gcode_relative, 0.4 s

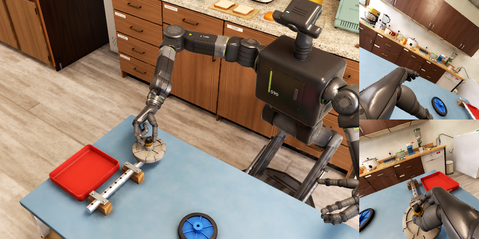R 598 -226 960, 31 73 -61, 92 -40 -1, 13, tips 16 30 124, 15 70 123, 6 45 63, -10 43 56, -22 41 51. L 467 369 1074, 55 -76 -35, -83 -55 -10, 96, tips 15 12 123, 21 -106 124, 4 -106 125, -13 -107 122, -28 -104 102. Base. Camera 1184 543 1899, -52 -54 -66, -72 70 0

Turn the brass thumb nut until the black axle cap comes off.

T1 G91 G1 X-0.3 Y0.2 Z0.4 A0.0 B0.0 C0.0 S22.8
T1 M100 (thumb) -0.6 -14.3 0.8
T1 M100 (index) 0.0 11.0 1.2
T1 M100 (middle) 0.0 -1.0 4.1
T1 M100 (ring) 0.1 -2.3 4.2
T1 M100 (little) -0.4 0.0 2.0
